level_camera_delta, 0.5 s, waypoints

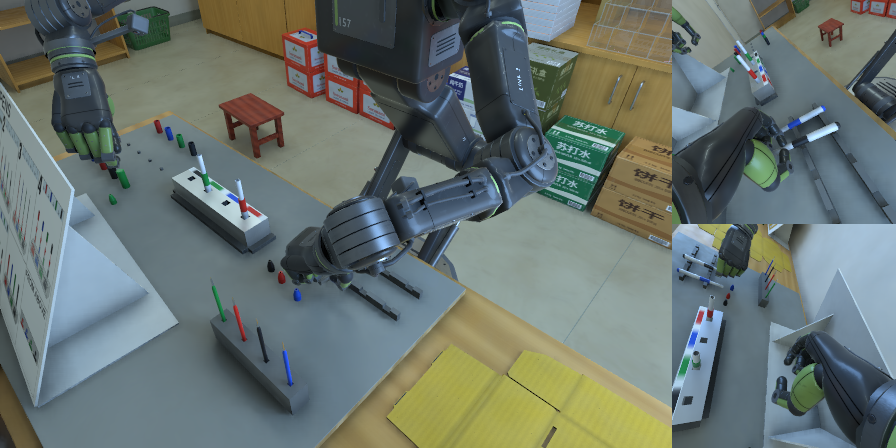R -357 376 592, 1 100 0, 32 0 -95, 9, tips 18 30 106, 18 65 107, 6 43 74, -10 40 66, -22 39 60. L -26 505 449, 12 99 12, 73 -1 -69, 0, tips 17 -36 106, 19 -53 108, 7 -45 63, -10 -41 57, -22 -41 52. Base. Camera 1361, -2 66 75, 100 3 0

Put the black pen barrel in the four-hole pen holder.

R500500500500500500501t500500500i500500500m500500500r500500500l500500500 L427426563497486501501t501495497i501506497m500500500r499499499l500499499 B500500500
